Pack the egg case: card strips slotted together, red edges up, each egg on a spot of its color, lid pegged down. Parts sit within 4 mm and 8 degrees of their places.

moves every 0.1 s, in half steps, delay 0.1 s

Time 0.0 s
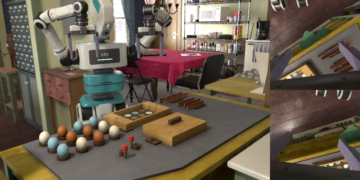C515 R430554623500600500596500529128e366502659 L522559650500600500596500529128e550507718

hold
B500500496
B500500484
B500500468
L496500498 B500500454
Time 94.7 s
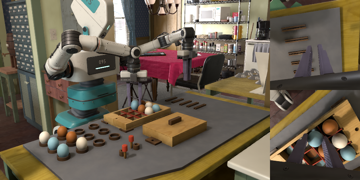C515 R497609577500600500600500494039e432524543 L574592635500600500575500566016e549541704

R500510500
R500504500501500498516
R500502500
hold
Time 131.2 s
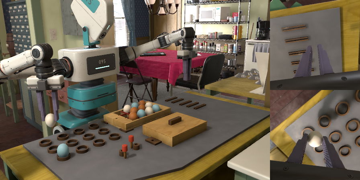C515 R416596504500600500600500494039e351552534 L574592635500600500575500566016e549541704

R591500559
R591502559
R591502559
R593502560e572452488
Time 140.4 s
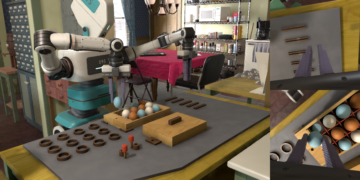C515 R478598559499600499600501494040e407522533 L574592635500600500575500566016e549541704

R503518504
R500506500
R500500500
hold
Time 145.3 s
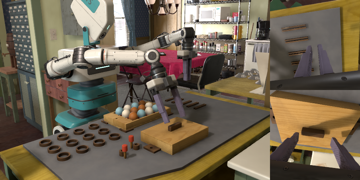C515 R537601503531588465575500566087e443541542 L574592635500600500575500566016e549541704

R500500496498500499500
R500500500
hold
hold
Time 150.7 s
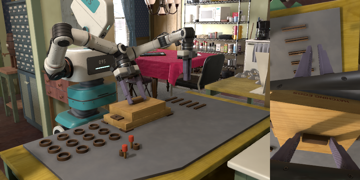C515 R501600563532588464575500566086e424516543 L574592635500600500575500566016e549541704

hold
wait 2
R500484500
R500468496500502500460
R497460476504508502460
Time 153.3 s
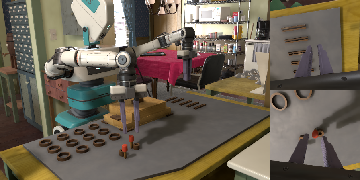C515 R493604484503599485598500520034e426540531 L574592635500600500575500566016e549541704

hold
R502518501501500498500
R502536501
R498538499
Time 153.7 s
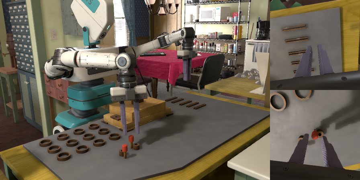C515 R493608484503599485598500520034e425542530 L574592635500600500575500566016e549541704

R500528500500500500465
R500516500
R500506500
hold
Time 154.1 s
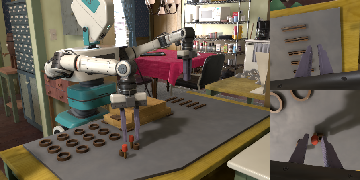C515 R493612484503599485598500520034e425543529 L574592635500600500575500566016e549541704

hold
hold
hold
hold
R500484500
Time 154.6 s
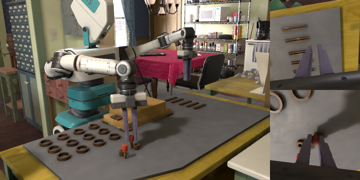C515 R493612484503599485598500520017e425543529 L574592635500600500575500566016e549541704

R500464500500502500500
R500438500500514500500
R498424504500526500500
R495424513500534500500
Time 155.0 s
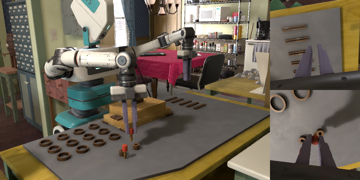C515 R493602484503599485599499513017e426541531 L574592635500600500575500566016e549541704

R490438527502536501500
R484460548502536501500e478460507
R479480570499536502500e459458501
R474492584500536500500e451462499
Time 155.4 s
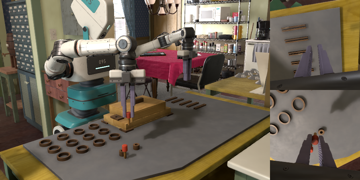C515 R490590494498599484598500483017e422530533 L574592635500600500575500566016e549541704

R473498590502536501500
R472502592503538499500
R472502592503538499500
R474500592502538501500
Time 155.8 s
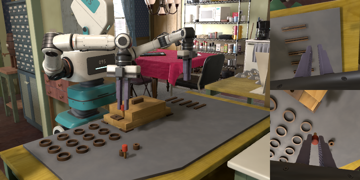C515 R484590514494599486590499456017e413524534 L574592635500600500575500566016e549541704

R475500591502536501500
R475502591502536501500e485474512
R475506586503536499500e489476512
R479524575503532499500e494488508
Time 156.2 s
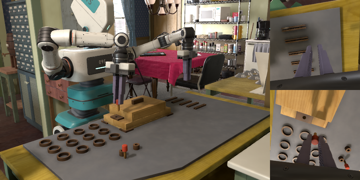C515 R478590531491599487577499436017e410520535 L574592635500600500575500566016e549541704

R484542557502524501500e501498503
R492546532502512501500
R498538512
R499522502
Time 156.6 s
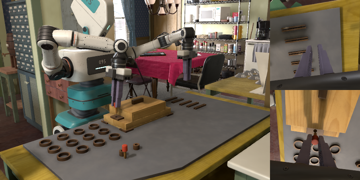C515 R476598542489599489567500425017e410518536 L574592635500600500575500566016e549541704

hold
hold
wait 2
R503504499
R503510499500502500500
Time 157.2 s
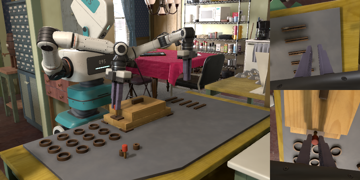C515 R475600542489599490567500425017e410520536 L574592635500600500575500566016e549541704

R503514499
R500516500
R500520500
R500524500
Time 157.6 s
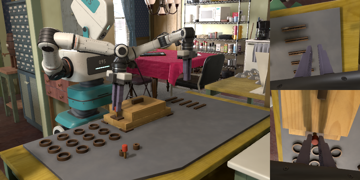C515 R476603541489599490566500425017e411521535 L574592635500600500575500566016e549541704

R500526500
R499532502
R502532501
R502532501
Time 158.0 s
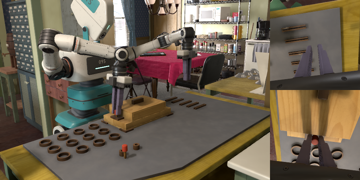C515 R476607541489599489566499425017e412522534 L574592635501600500575500566016e549541704

R502528501
R501524503
hold
R499524502
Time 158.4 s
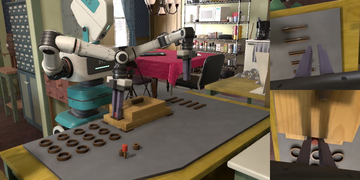C515 R476609541489599489566499425017e413523534 L573592635501600500575500566016e549541704

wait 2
R502514501
R501504503503498499518
R501502503
hold
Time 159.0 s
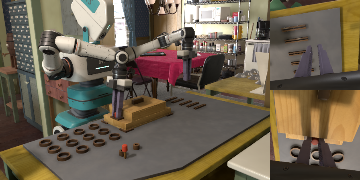C515 R476609541489599490566500425017e412523534 L574592635500600500575500566016e549541704

hold
hold
R498502499
hold
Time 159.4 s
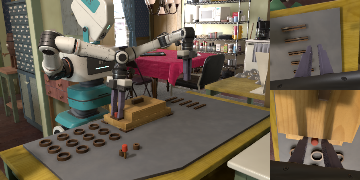C515 R476609542489599490567500425035e412523534 L574592635500600500575500566016e549541704

hold
hold
hold
hold
R500484500e498486508
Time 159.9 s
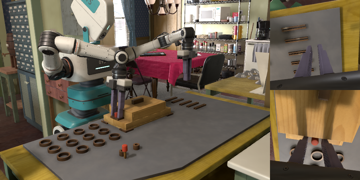C515 R476609542489599490566500425035e412524533 L574592635500600500575500566016e549541704

R500464500500502500500
R502444501499508497500
R502438496498514495500
R504456480499524493500
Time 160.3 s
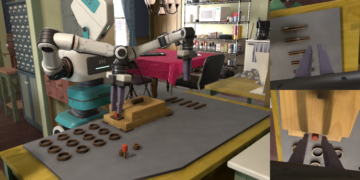C515 R476602542490599490564499424035e410520535 L574592635500600500575500566016e549541704

R507478461500532491500
R510494442499536488500
R512498430499536488500
R511500429499536488500
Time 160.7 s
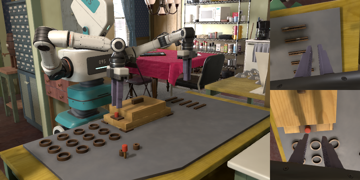C515 R477596534495600492546495411035e406520535 L574592635500600500575500566016e549541704

R510500433498536487500
R509500437497534489500
R510500438498534490500e496520486
R511500436499536488500
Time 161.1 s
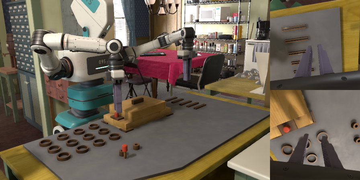C515 R480596519501600492519492402035e405522532 L574592635500600500575500566016e549541704

R509502435498536487500
R509500435498534487500
R511500436498534487500
R511500436499536488500
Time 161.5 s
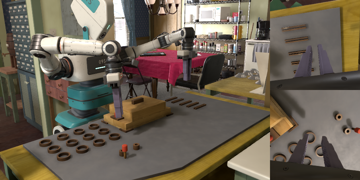C515 R482596503509599490488491401035e405527530 L574592635500600500575500566016e549540704

R510500438498536490500e509522491
R511498436497534489500e509524491
R509500435498534487500e512518495
R509500435498536487500
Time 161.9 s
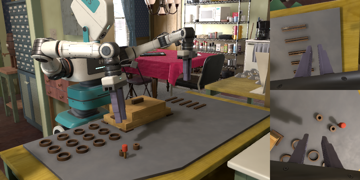C515 R484596490513598487464492407035e407531528 L574592635500600500575500566016e549541704

R509500435499536488500
R509502435499536488500
R509504437497534489500
R508514443497532489500
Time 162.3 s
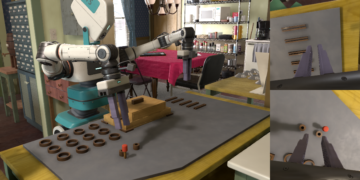C515 R487596476517597483440497420035e412534528 L574592635500600500575500566016e549541704

R506526454497528492500
R504534471498516495500
R503534486
R500522496
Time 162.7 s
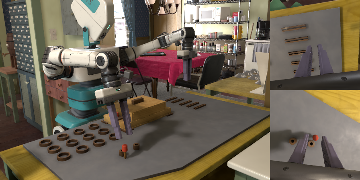C515 R488601466519596478425500434035e416539527 L574592635500600500575500566016e549541704

hold
R500500500
hold
R500504500
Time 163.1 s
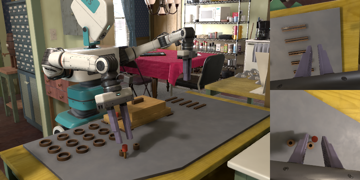C515 R488604465520595478425500434035e416540527 L574592635500600500575500566016e549541704

R499518502
R497532501
R498536499
R500528500500500500464
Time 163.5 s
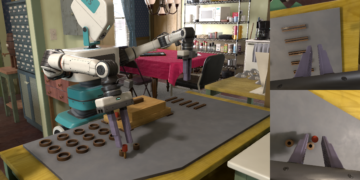C515 R488608465520596478425500434035e415541526 L574592635500600500575500566016e549541704

R500516500
R500506500
hold
hold
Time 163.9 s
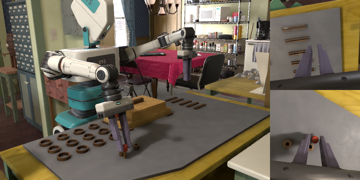C515 R488612465519596478425500434018e415543526 L574592635500600500575500566016e549541704

hold
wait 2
R500484500
R500462500500498500500
R502432501500486500500
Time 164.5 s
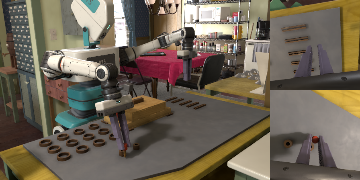C515 R488609465520596478425500433017e415543526 L574592635500600500575500566016e549541704

R503414506500474500500
R510418528500468500500
R518440552500464500500
R526468579500462500500e476468503
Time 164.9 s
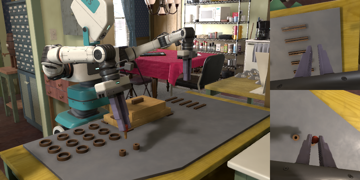C515 R490592470524595482440500420017e415537528 L574592635500600500575500566016e549541704

R533488596502464501500
R534498606502466501500
R536502607502466501500
R536500607500464500500
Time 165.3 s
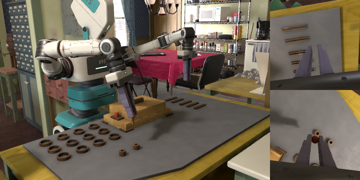C515 R496590491527596489464499407017e410532529 L574592635500600500575500566016e549541704

R536500607501464498500
R534500606503464499500e510488507
R534500606502464501500
R534500606502466501500
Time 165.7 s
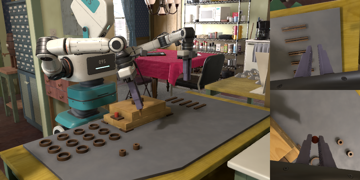C515 R504589514529596497491499400017e410529530 L574592635500600500575500566016e549541704

R534500606502466501500
R534502606503464499500
R534500606501464498500
R534500606500466500500e540492519
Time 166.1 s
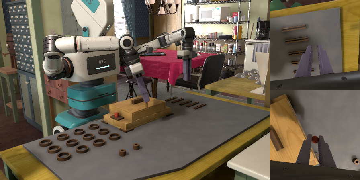C515 R511590538529596505518500402017e416528532 L574592635500600500575500566016e549541704

R534500606500466500500e546492524
R534500606500464500500e548496525
R533500605503464499500e551500527
R533500605503466499500
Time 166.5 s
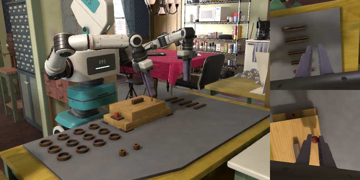C515 R519589562526596512543499410017e426526537 L574592635500600500575500566016e549541704

R532504603500466500500
R528522587500470500500
R523542568501478498500
R512546538501488498500
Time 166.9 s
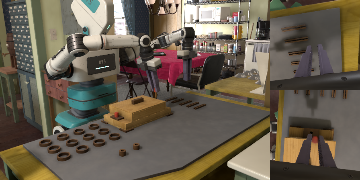C515 R525593583522596518563500423017e438528544 L574592635500600500575500566016e549541704

R503538515
R501522503
hold
hold
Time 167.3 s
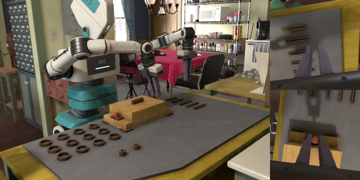C515 R526600586522596519566500425017e441531545 L574592635500600500575500566016e549541704

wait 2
R499506497500498500500
R497512496
R497514496
R498514499
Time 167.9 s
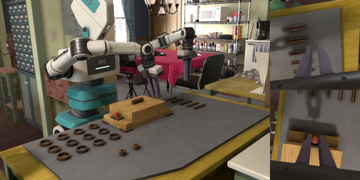C515 R526601586522596520567500425017e441532545 L574592635500600500575500566016e549541704

R499520502
R500524500
R500526500
R500534500
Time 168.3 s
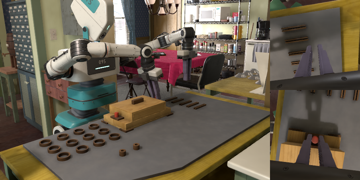C515 R526605586523595520567499425017e441534544 L574592635501600500575500566016e549541704

R500536500
R500534500
R500532500
R500528500
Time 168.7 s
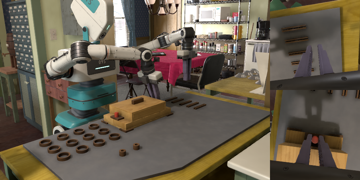C515 R526609586523595520567499425018e442535543 L574592635501600500575500566016e549541704

R500526500
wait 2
R500514500
R500504500498500504517
R500502500
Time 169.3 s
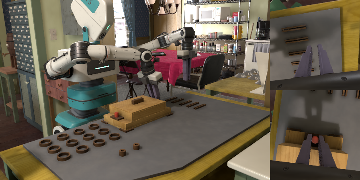C515 R526609586523595520567500425017e442536543 L574592635500600500575500566016e549541704

hold
R500502500500500500500
R499500502e501492503
hold
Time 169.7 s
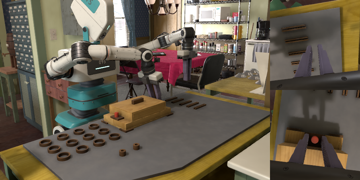C515 R526609585522595520567500425034e442536543 L574592635500600500575500566016e549541704

hold
hold
hold
R500486500
